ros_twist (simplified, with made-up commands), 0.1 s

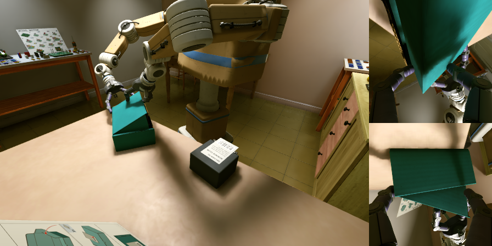R 424 -118 81, -16 87 -47, -98 -8 20, 120, tips 0 -68 146, 0 69 146. L 374 -62 120, 22 -60 -77, 95 -4 31, 57, tips 0 37 146, 0 -36 146. Base. Camera 543 675 465, -42 -73 -54, -87 49 2

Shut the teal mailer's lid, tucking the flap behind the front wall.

right_twist: {linear: {x: 0.000, y: 0.000, z: 0.000}, angular: {x: 0.00, y: 0.00, z: 0.00}}
right_gripper: {position: 0.105}
right_thumb: {thumb_x: 0.000, thumb_y: 0.000, thumb_z: 0.000}
right_index: {index_x: 0.000, index_y: 0.000, index_z: 0.000}
left_twist: {linear: {x: -0.018, y: 0.001, z: -0.050}, angular: {x: -0.03, y: -0.44, z: 0.03}}
left_gripper: {position: 0.042}
left_thumb: {thumb_x: 0.000, thumb_y: 0.000, thumb_z: 0.000}
left_index: {index_x: 0.000, index_y: 0.000, index_z: 0.000}
cmd_vel: {linear: {x: 0.000, y: 0.000}, angular: {z: 0.00}}
